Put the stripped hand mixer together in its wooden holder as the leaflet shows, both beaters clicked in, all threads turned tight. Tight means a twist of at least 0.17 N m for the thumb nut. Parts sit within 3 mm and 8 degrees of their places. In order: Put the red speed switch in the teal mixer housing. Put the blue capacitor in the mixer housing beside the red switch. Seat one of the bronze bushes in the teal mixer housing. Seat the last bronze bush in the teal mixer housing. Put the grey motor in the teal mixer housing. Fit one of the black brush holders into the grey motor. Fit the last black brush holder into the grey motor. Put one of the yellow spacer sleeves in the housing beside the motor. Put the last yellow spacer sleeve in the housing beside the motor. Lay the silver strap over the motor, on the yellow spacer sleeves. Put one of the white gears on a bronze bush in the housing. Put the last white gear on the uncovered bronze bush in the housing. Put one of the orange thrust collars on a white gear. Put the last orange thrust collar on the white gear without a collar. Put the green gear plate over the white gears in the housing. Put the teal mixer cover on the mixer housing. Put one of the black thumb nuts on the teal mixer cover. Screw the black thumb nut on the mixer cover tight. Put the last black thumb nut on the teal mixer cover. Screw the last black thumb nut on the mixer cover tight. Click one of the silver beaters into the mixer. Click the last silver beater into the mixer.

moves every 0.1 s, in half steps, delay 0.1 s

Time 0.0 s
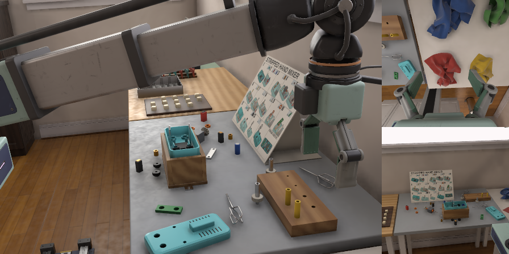C521 R543569378500600500515500401096e519518382

hold
B500505500
B500518500
B500534500
B499544500
B499544500
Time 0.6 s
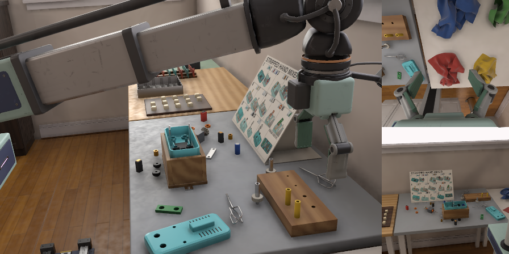C521 R541569387500600500515500401096e518518389

B500533500
B500515500
hold
hold
hold
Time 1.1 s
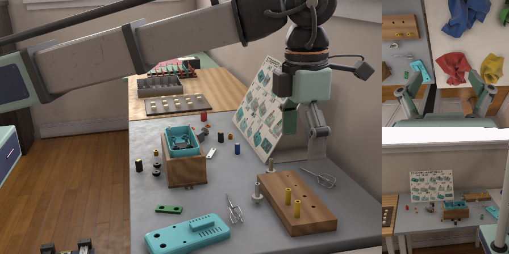C521 R539569397500600500515500401096e516518403

hold
hold
hold
hold
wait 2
R497500514
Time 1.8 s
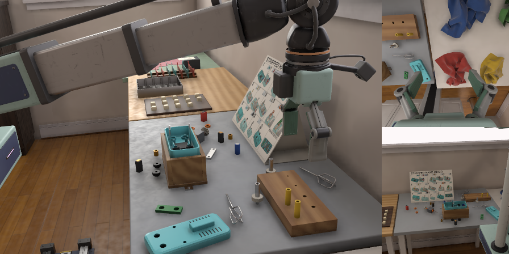C521 R539569397500600500515500401096e516518402

R494500536500498500500
R488500579500496500500
R481498615500494500500
R476498643500492500500
R475498657500492500500
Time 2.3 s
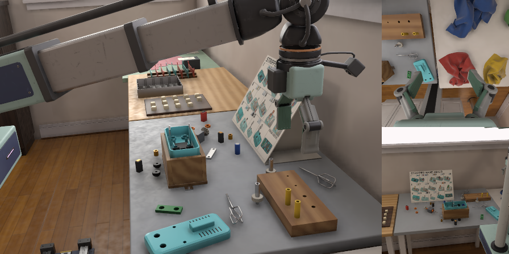C521 R538569407500600500517500401096e514518411

R473500661500490500500
R473500663500490500500
R473502663502488500500
R473502663502488500500
R473504663502486500500
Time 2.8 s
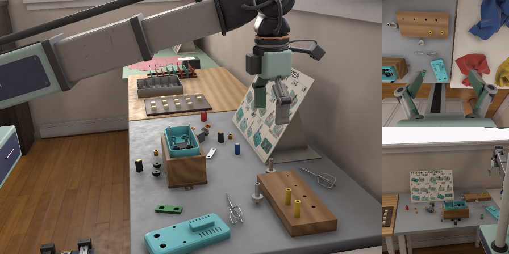C521 R533569440500600499524499403096e509518439

R473504663500486500500
R473504663500486500500
R473506663502486500460
R473506663502484500460
R473508663502484500460
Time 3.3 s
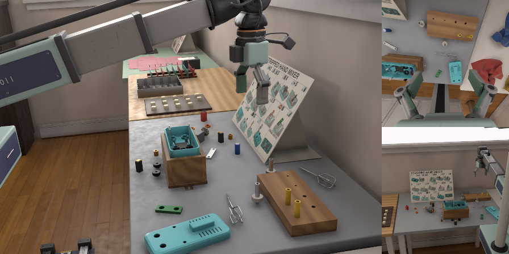C521 R528570476500600499534499406093e504519473

R473510663500484500468
R473512663500484502500
R473512663502484502500
R473514663502484500500
R473514661502484500500
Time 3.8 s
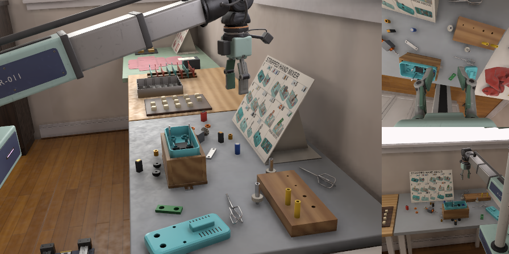C521 R523572506500600499543499410054e501520496

R473516661500482500500
R473518661500482500500
R473520661502482500500
R473522661502484500500
R473524661502484500500
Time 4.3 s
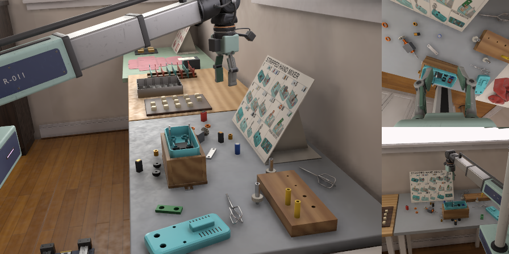C521 R518575539500600499554499416054e498523526

R473528661500484500500
R473530661500484500500
R475534659502486500500
R475538659502486500500
R475542657502486500500
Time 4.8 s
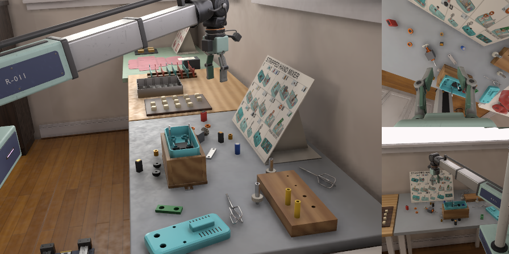C521 R513581571500600499563499422054e495528555

R473546657500486500500
R475552655500486500500
R475560651500486502500
R477568647502488500500
R476580641502488500500
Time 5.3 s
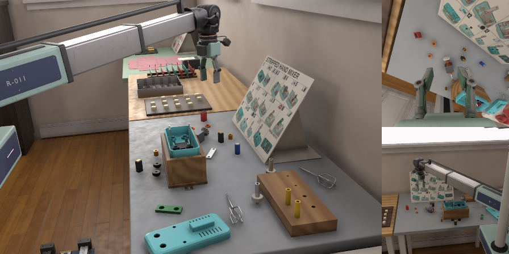C521 R508591603500600499570499429054e492536585

R478592629502490500500
R481604615500490500500
R486608589500492500500
R491606562500494500500
R494588534502496500500
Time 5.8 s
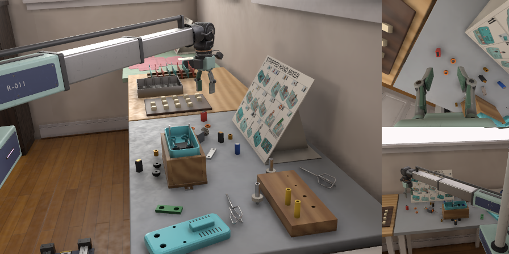C521 R504611630500600499575499434054e489556611

R497570516
R498544506502498500500
R500526502
hold
hold
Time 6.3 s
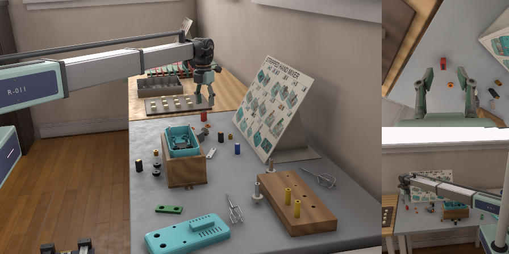C521 R504623633500600500577500436054e489565613

hold
R496510498500500500476
R492520498
R488536499
R488544499
R492542500500502500500
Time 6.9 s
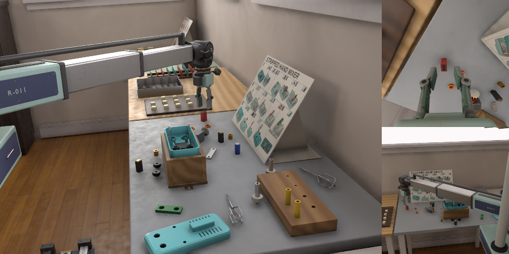C521 R502627633500600500577500436030e488569613

R496532500
R498518500
hold
hold
hold
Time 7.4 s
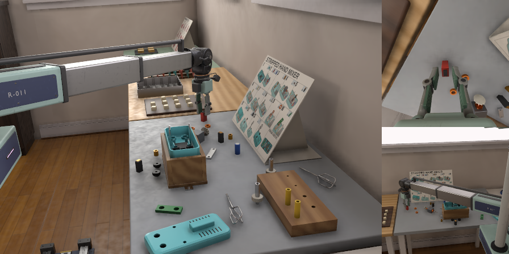C521 R502632633500600500576500435030e487573613

R500500500500500500479
hold
hold
hold
R500498500
R502484500
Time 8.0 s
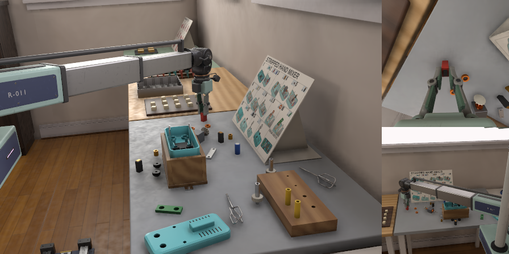C521 R502632633500600500576500435015e487573613

R500464496500502500493
R499426478500506500500
R494394456500510500500
R488378422500514500500
R485380397500518500500
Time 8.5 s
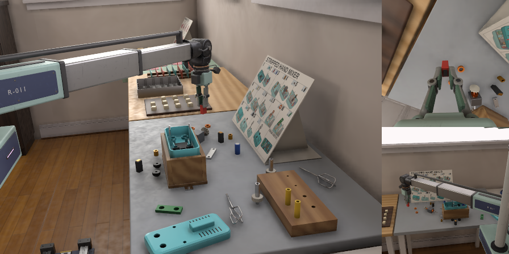C521 R501620629500600500574500433015e487565610

R480396375498520500500
R480410363498522500500
R479426353498524500500
R479438345500526502500
R477448343500526502500
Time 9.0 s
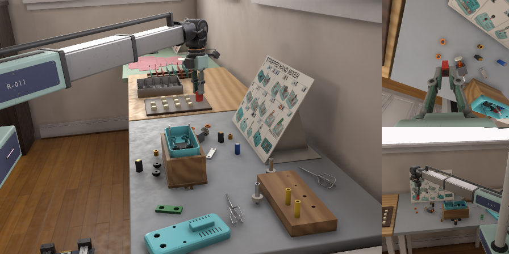C521 R497599600500600500562500421015e481544581

R477454339500528500500
R475462339500528500500
R477466337498528500500
R474474335498528500500
R476478335498528500500
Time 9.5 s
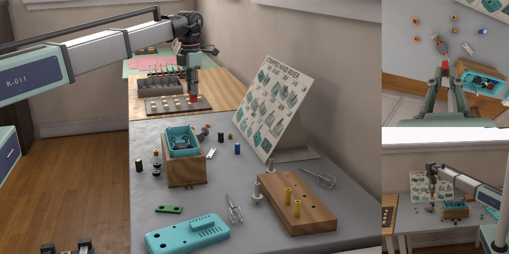C521 R492592571500600500547500412015e476538556

R476484335500528500500
R474488335500526500500
R476498333500524500500
R476504333498524500500
R477512337498522500500
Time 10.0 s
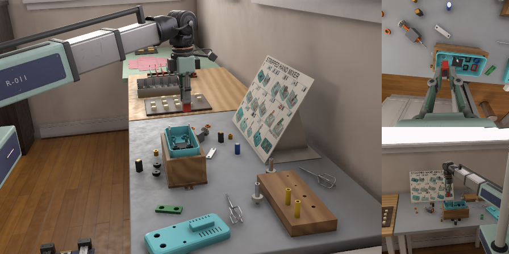C521 R487589537500600501530501404015e469535524

R477520345498518500500
R478536365498514500500
R483548389498512500500
R489556428
R494554462
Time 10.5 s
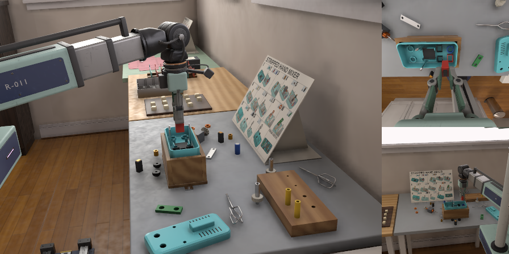C521 R483595509500600500518500402015e462540497

R497540488500502500500
R500524498
R500510500
hold
hold
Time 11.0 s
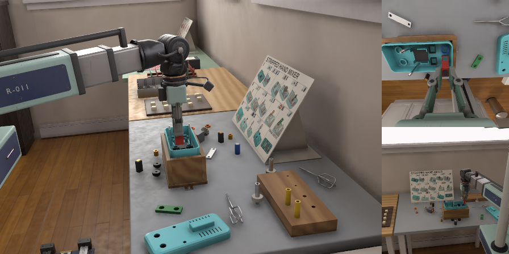C521 R482602506500600500517500401015e461546493

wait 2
R496502500500500498500
R492504500500500496500
R492508498
R494512498
R498514498
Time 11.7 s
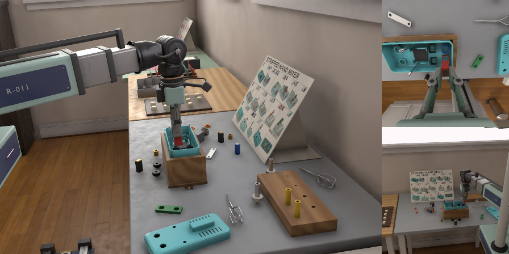C521 R481602506501600500517500401015e459547493

R500516500
R500516500
R500514500
R500514500
R500514500
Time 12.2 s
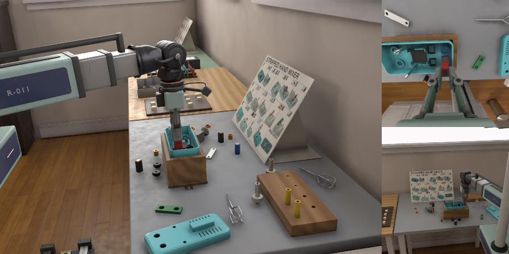C521 R481606506501600500517500401015e459550493

R500516500
R500516500
R500516500
R500514500
R500514500
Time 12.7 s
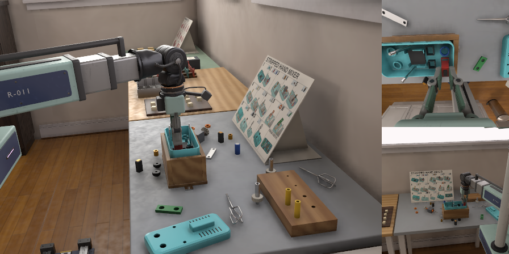C521 R481609506501600500517500401015e459552493

R500514500
R500516500
R500514500
hold
hold
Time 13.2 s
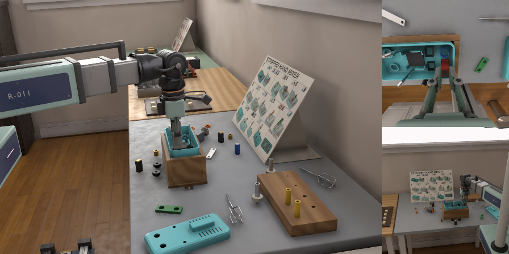C521 R481612506502600500517500401015e459555493

hold
R500500500500500500510
R500500500500500500505
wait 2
R500500500
R500488500
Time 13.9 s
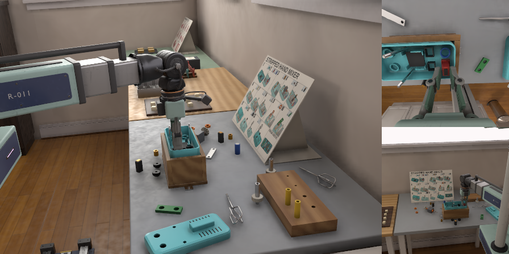C521 R481612506501600500517500401020e459555493

R504470504
R527446525
R556428551
R588434580
R607454599500500500512
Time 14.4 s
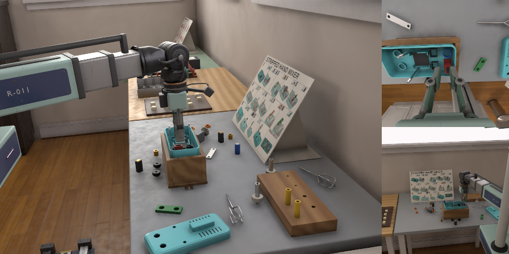C521 R486603510502600500517500401020e466547499

R617482611
R621504615500500502500
R621526613
R619544611
R609566603
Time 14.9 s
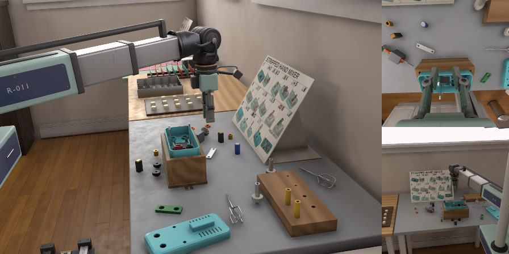C521 R510601532501600500517499401032e491547521

R598584594
R577598573
R556602551
R533590531
R517572515502500500500
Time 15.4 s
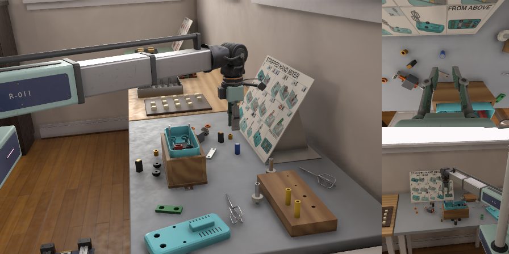C521 R527619548500600499517499401032e507563535

R506548506
R502528500
hold
hold
hold
